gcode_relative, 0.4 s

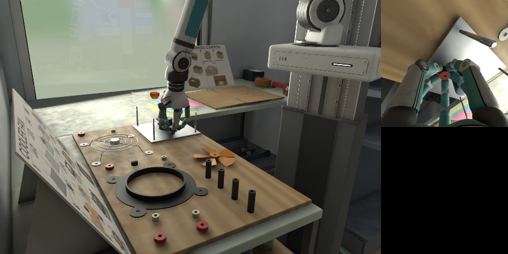R 373 -355 870, -5 -17 -98, -53 -83 17, 25, tips 0 -20 146, 19 -8 145, 14 14 145, -11 18 146, -20 -3 146. Base. Camera 1072 445 1243, -66 -67 -33, -71 70 1

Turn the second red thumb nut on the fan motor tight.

G91 G1 X-0.6 Y0.2 Z0.0 A0.2 B1.2 C7.5 S27.8
M100 (thumb) 0.0 -0.9 -0.1
M100 (index) -1.0 0.2 1.1
M100 (middle) -0.2 1.5 -0.3
M100 (little) -0.5 0.7 0.0
